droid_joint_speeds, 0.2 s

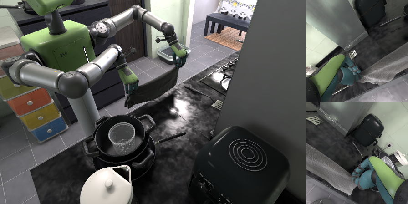R joints 97 -3 -95 112 64 -105 125, 386 113 1044, 1 0 -100, 97 -22 1, 0, tips 16 35 124, 22 49 125, 7 49 126, -13 47 122, -28 49 110. L joints 48 95 -51 114 86 -49 9, 464 447 1047, 1 0 -100, -98 21 -1, 0, tips 14 -37 125, 19 -54 126, 3 -51 126, -13 -47 122, -27 -49 109. Camera 917 -414 1659, -44 58 -69, 81 59 -3

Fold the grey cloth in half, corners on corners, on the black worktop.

[-0.02, -0.10, 0.04, 0.09, 0.06, -0.11, 0.14, 1.00, 0.000, 0.000, 0.000, 0.000, 0.000, 0.000, 0.000, 0.000, 0.000, 0.000, 0.000, 0.000, 0.000, 0.000, 0.000, -0.05, 0.33, -0.12, 0.21, 0.11, 0.24, 0.00, 1.00, 0.000, 0.000, 0.000, 0.000, 0.000, 0.000, 0.000, 0.000, 0.000, 0.000, 0.000, 0.000, 0.000, 0.000, 0.000]
